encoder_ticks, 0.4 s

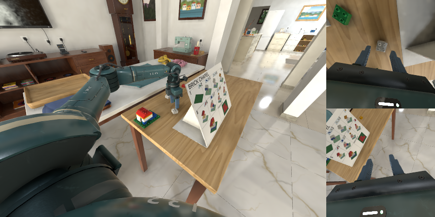R joints 90 66 -46 106 -87 84 12, 493 -283 1117, 66 38 -65, 50 -87 -1, 45. L joints 93 50 -96 74 -86 81 -5, 566 334 825, 9 -6 -99, -49 -87 1, 53. Torso joints 258. Base. Head 38 37. Camera 98 54 1200, 62 49 -61, 62 -79 0
3069,2798,1530,3254,1058,2999,2185,45,3111,2614,957,2893,1072,2971,1988,53,258,0,0,2048,2483,2472

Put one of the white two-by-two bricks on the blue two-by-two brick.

3068,2798,1530,3254,1058,2998,2185,45,3103,2605,953,2883,1070,2972,1986,53,258,0,0,2048,2482,2472
